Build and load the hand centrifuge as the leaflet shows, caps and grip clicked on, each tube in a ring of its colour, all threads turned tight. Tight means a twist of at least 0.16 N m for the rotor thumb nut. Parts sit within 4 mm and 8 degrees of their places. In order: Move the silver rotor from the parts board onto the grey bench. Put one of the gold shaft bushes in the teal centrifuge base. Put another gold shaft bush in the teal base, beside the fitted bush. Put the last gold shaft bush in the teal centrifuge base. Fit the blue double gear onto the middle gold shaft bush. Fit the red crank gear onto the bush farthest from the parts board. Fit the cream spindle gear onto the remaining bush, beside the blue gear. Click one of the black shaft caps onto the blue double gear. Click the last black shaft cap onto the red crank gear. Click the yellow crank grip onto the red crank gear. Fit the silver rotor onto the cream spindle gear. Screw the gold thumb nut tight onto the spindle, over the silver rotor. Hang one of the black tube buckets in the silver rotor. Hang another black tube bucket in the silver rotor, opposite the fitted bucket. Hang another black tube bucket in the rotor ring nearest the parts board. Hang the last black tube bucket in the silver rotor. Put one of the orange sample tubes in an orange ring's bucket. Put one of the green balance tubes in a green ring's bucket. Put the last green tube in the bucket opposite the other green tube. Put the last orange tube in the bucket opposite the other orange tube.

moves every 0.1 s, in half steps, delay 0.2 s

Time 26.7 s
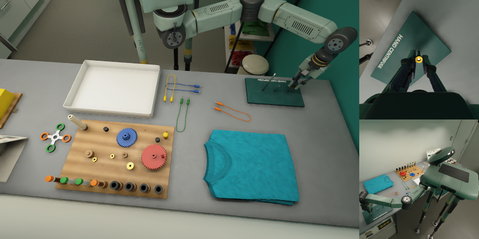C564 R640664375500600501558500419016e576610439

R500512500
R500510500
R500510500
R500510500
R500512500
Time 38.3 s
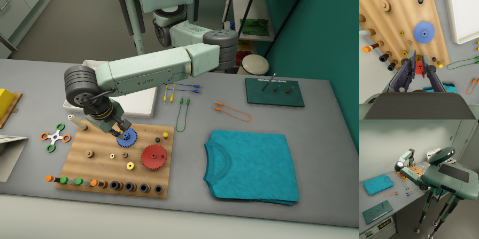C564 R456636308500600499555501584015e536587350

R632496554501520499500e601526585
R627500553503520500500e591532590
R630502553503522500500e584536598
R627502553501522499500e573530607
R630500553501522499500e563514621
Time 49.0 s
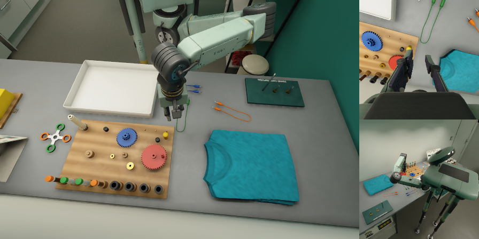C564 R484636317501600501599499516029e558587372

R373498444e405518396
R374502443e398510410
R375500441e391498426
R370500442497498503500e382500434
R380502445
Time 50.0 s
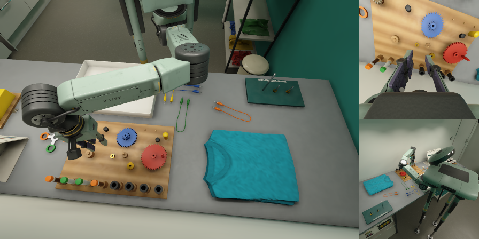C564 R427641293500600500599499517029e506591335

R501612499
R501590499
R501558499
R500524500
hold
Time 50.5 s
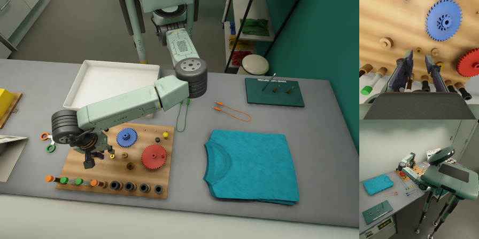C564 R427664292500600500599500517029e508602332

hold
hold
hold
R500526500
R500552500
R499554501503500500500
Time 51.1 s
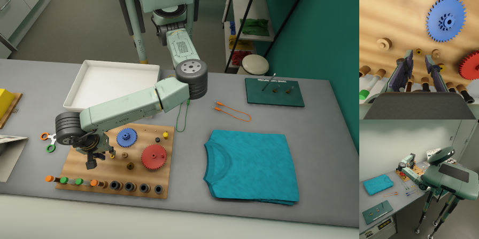C564 R427667292500600499599500517029e509603332

R500542500
R500522500
hold
hold
R500500500500500500471
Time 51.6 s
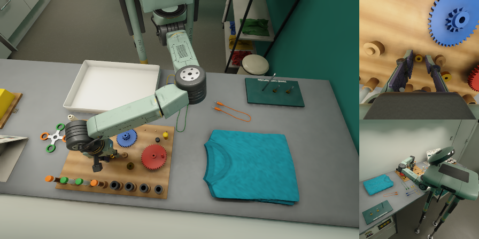C564 R427676292500600501599500517029e508608331

hold
hold
hold
hold
hold
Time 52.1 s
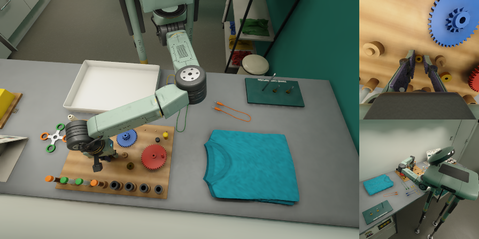C564 R427676293500600501599500517016e508608331

hold
hold
R500498500
R500486500
R500474500
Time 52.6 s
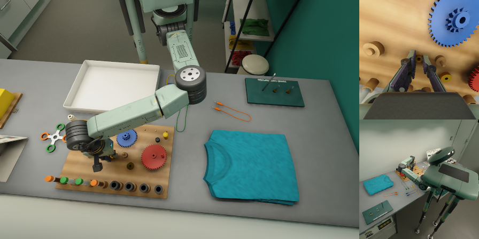C564 R427676293500600501599500517015e508607331

R500478500
hold
hold
R500500500
R500494500
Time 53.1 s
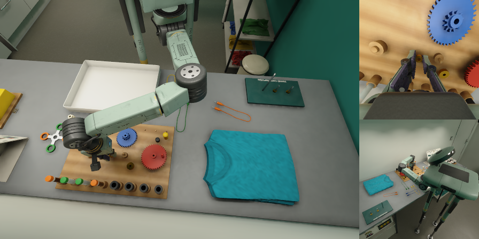C564 R427672293500600501599500517015e508606332

R501472501
R507444504
R523412510
R541392518
R564392531
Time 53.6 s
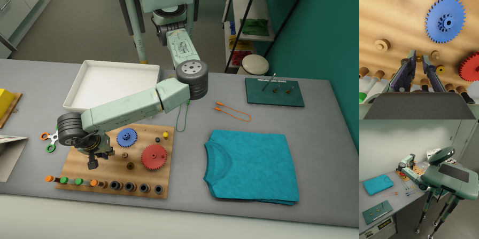C564 R429661293500600500599500517015e510600333

R584404541e577458543
R602422549
R612438552
R615454555
R619464556
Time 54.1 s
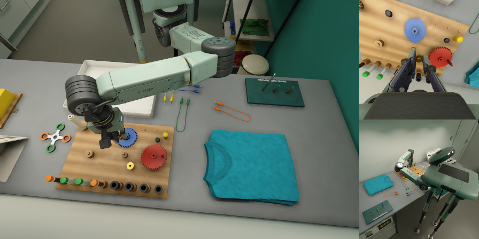C564 R452637304499600500599501517015e532589346

R619474556
R625480559501500499500e595512589
R626488560
R625492559
R625496559
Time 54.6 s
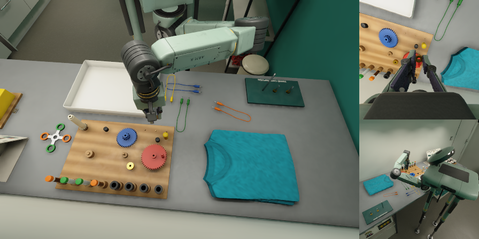C564 R484630320500600499599501517015e557589369

R623498557e563518616
R625500559e552512628
R622500559e537502635
R625502559e524500638
R623500557e510490635
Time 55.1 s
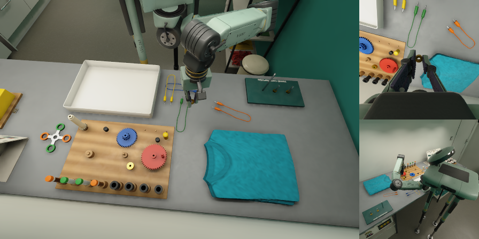C564 R517630335500600500599500517015e573594402

R625500559e502500626
R626500560e491496621
R625502559e486502606
R625500559e477492597
R623500557e479500580
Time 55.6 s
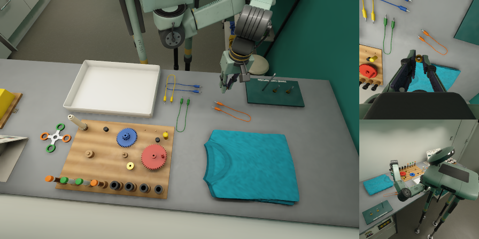C564 R551630351499600500599501517015e573593435

R623500557e482508565
R623502557e477496555
R625502559e480494544
R622500559
R619504556
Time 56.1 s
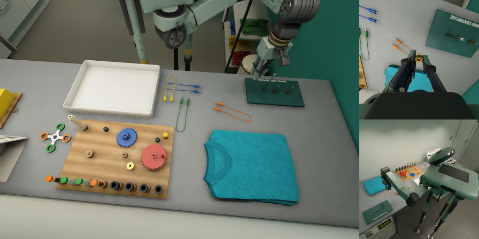C564 R584630367499600500599501517015e568593452

R604514548e494496513
R580526534e492488509
R545536519
R519546506
R503532500
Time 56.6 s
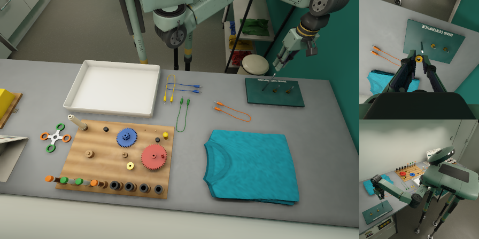C564 R608636378500600500599500517015e566594456

hold
hold
hold
hold
hold
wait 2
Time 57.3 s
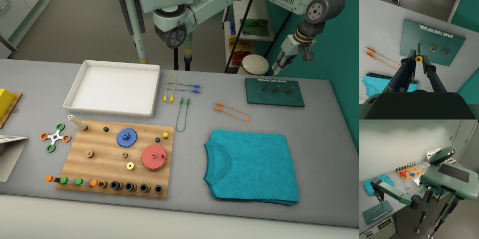C564 R607638378500600500599500517015e567596457

hold
R501502499
R501506499
R500510497
R500512497
R501512499
R500512500
R500512500
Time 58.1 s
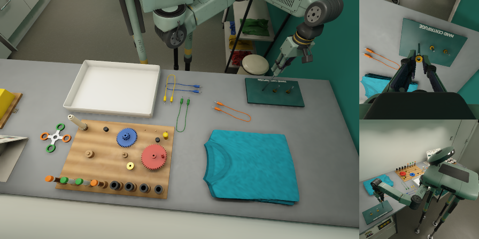C564 R608641378500600500599500517015e567598456

R500512500
R500514500
R500512500
R500510500
R500510500
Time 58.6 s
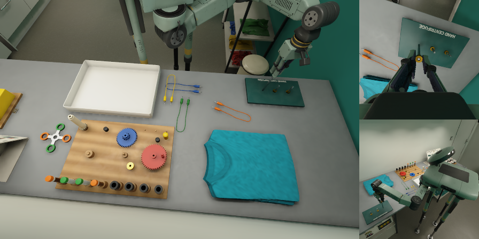C564 R608644378500600500599500517015e567599457

R500508500
R500500500
hold
hold
hold
hold
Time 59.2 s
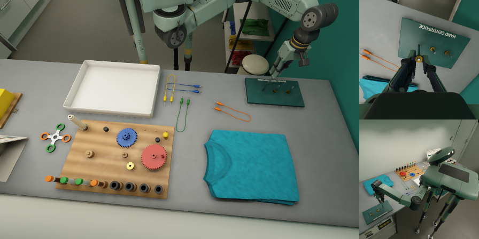C564 R608645378500600500599500517015e567599457

hold
R500498500500506500500
R500500500500538500500
R500502500500560500500
R500504500500514500500
R500504500500446500500
R500504500500412500500
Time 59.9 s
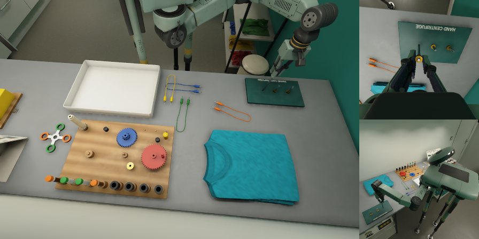C564 R608645378500600500600500494015e568601457

R500504500500418500500
R500504500500482500500
R500504500500546500500
R500502500500548500500
hold
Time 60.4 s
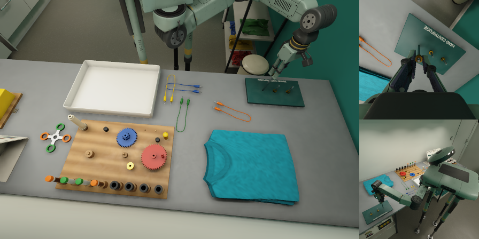C564 R608646378500600500595500532015e567599457

hold
hold
R500502500
R500506500
hold
hold
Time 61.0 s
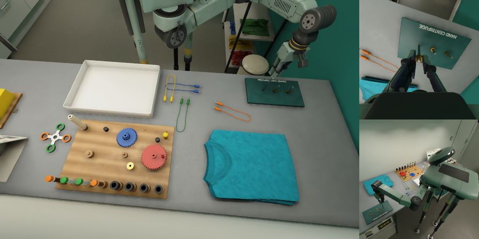C564 R608646378500600500599500517015e568600457

hold
hold
hold
R500502500
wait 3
R500520500
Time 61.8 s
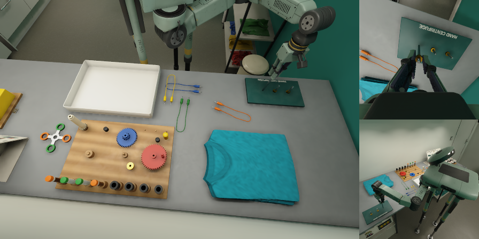C564 R608647378500600500599500517015e568600458

R500538500
R500550500
R500552500
R500556500
R500552500
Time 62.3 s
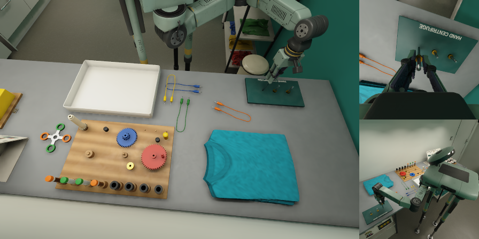C564 R608657378500600500599500517015e568605459

R500546500
R500536500
R500520500
R500506500
hold
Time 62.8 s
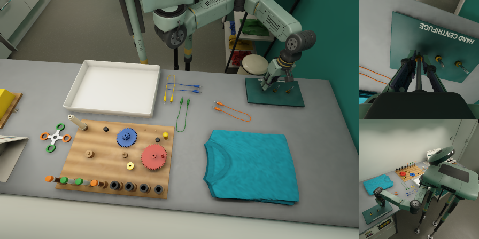C564 R608667378500600500599500517015e569610459

hold
R500500500500502500513
hold
R500498500500500500500
hold
hold
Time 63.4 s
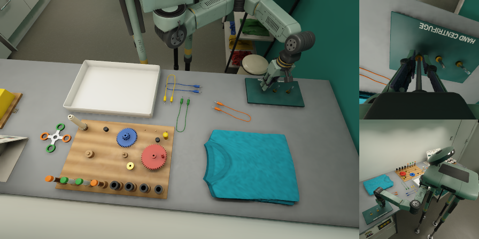C564 R608668378500600500599500516023e569610459

hold
R500496500
R500472500
R500442500
R500406500
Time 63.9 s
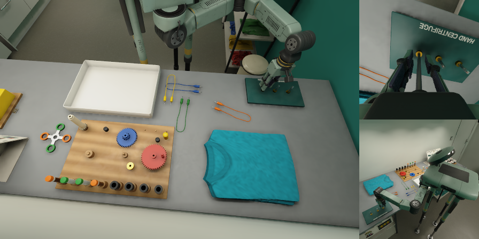C564 R608663378500600500599500517029e569609459

R500386500
R496392496
R484414494
R454444483
R420470469500500500503
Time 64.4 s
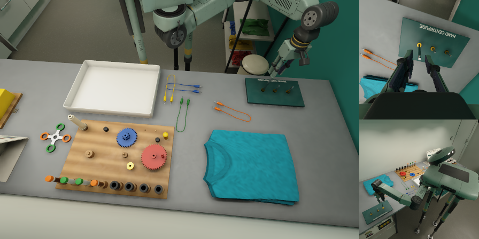C564 R606639377500600500599500517029e567596457

R394488459
R379496452501502501500
R374502451
R370502450499502501500
R367502450499502501500
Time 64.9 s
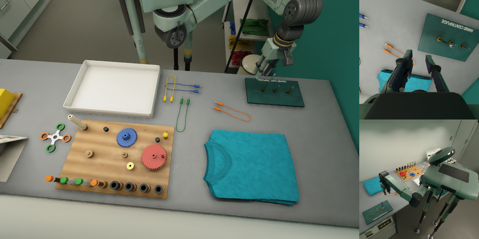C564 R579635367501600501599499516032e565590454

R371500451500502503500e523500445
R368500449e528504431
R370502447500502503500e528504418
R370502450499502501500e522498404
R368502449499502501500e520502389
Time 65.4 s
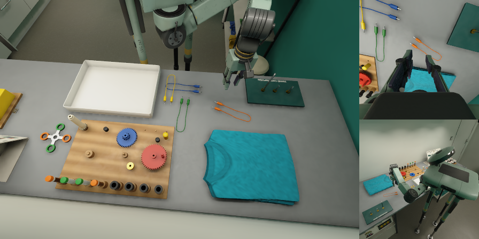C564 R544635354501600501599499514032e570587439

R371502451500502503500e509496382
R370500450e500498368
R370500450499502501500e489498363
R370500450499504501500e477506353
R370500450e464510349
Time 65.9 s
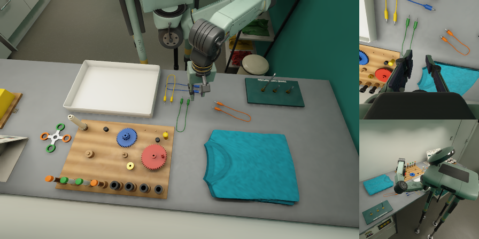C564 R510635341501600501599499512032e571585406

R373500450e449512354
R371502449499502501500e432508360
R373504450e423514371
R368508449e409504383
R370516450499502501500e401496400
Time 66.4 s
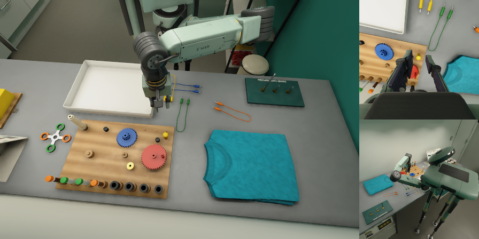C564 R472636326501600501600499510032e555587367

R373530450e400524402
R386548454e409544413
R410574462e429546436
R435590474
R465584485
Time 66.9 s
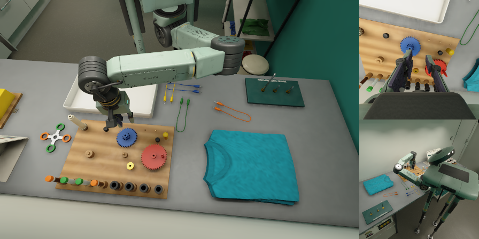C564 R444646316501600501600499509032e529593343

R490564493
R501536499
R501512499
hold
hold
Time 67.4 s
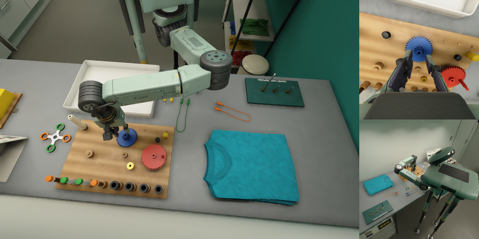C564 R439660314500600500600500509032e526599339

hold
R501526499
R501552499
R500556500
R500542500499502501500
R500522500
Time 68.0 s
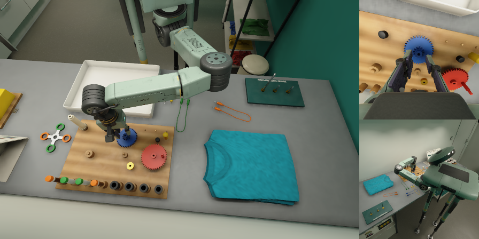C564 R440667314500600500600500509032e526603338

hold
hold
R500498500500500500468
hold
hold
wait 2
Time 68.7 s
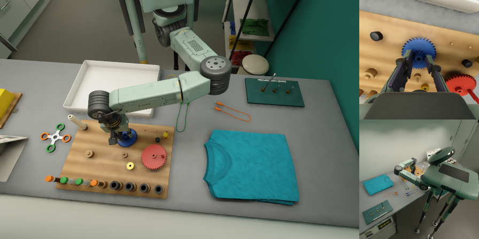C564 R440671314500600500600500508031e527604338

hold
hold
hold
hold
hold
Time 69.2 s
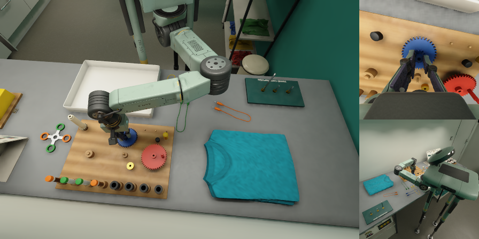C564 R440671314500600500600500508018e527604338

R500498500
R500486500
R500470500
R500464500
R500468500
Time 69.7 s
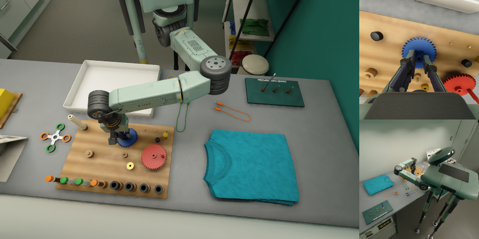C564 R439668314499600500600501508018e527603338

R500480500
hold
hold
hold
hold
R503470500
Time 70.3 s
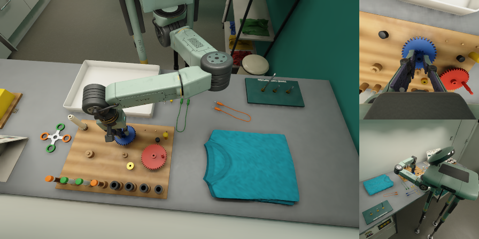C564 R440663314500600500600500508018e527601339

R510438504
R530410511e527466524
R556398518e543464536
R585404528503502500500
R605422536503504500500
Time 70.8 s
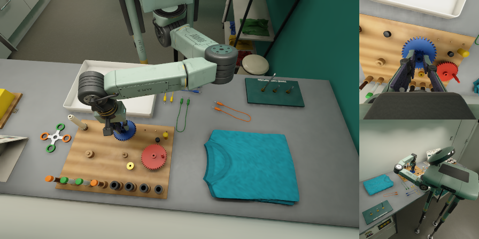C564 R448643317499600499600501508018e532594344

R620442541501504499500
R627458544501506499500
R631472546501506499500e592524589
R631480543501506499500e585514603
R633490544503506497500e577502621
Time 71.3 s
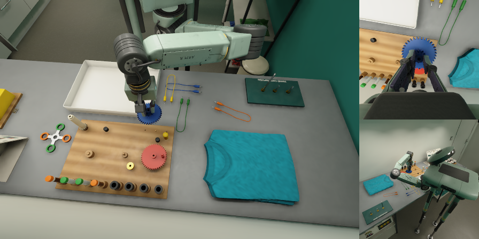C564 R477631327499600499600501504018e557593365

R631494546503508497500e565490637
R633498547501508499500e554496643
R636498547501508499500e543502644
R634500545501508499500e526498642
R631502546501508499500e512500632
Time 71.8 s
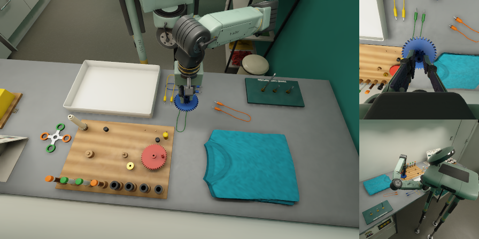C564 R516629340499600500600501496018e573594401

R631500546501508499500e502500626
R636500547500508500500e491494618
R636500547501508499500e486494606
R634500545501508499500e479488589
R633500544501508499500e482498570
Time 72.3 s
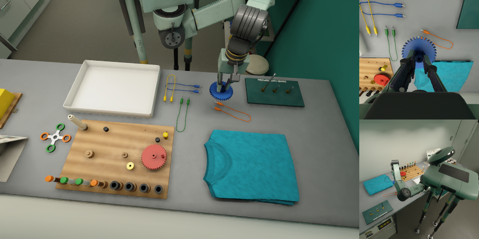C564 R548630351499600500599501490018e573593434

R633500544500506497500e487508553
R634502545500506497500e483496546
R633500544501506499500e486496533
R634498545501506499500e497508519
R637502545499506499500e505516507
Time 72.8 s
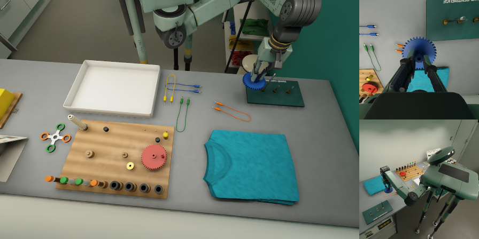C564 R587629364499600501599501483018e569593448

R633504544500506497500e499494499
R630508544e498486490
R607522534500504497500e505502488
R579544526
R542574513
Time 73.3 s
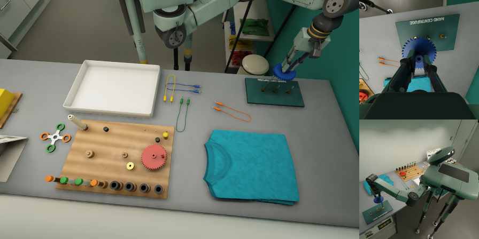C564 R617631374499600500598501479018e570594447

R516594503
R503592497
R500568497
R499534499
hold
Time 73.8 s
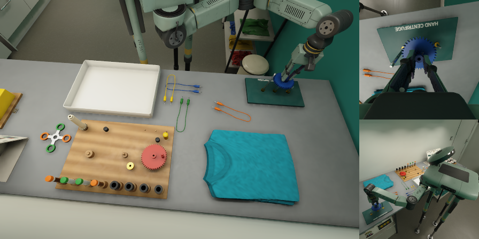C564 R622653376500600500598500478018e572604450

R500500500
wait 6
R500502500
R500508500
R501510501
R501510501
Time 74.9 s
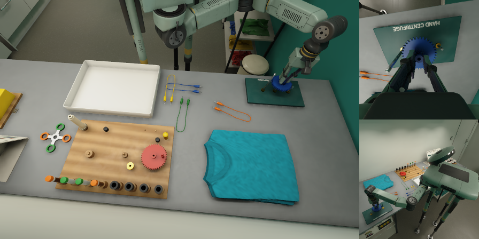C564 R622654376500600500598500478018e572605450

R499512501
R499512501
R500510500
R500510500
R500512500
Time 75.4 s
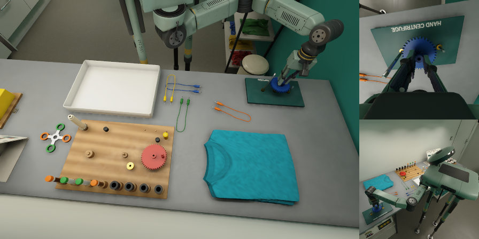C564 R622657376500600500598500478018e572607451

R500510500
R500510500
R500512500
R500512500
R500512500
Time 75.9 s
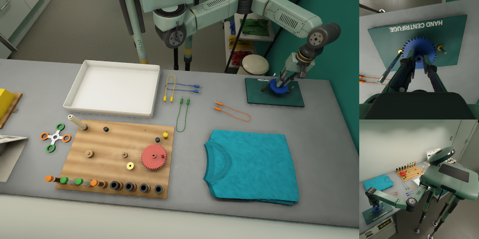C564 R622660376500600500598500478018e572608451

R500510500
R500510500
R500510500
R500512500
R500510500
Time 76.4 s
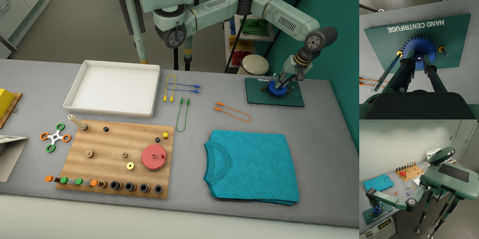C564 R622664376500600500598500478018e573610451

R500510500
R500510500
R500512500
R500512500
hold
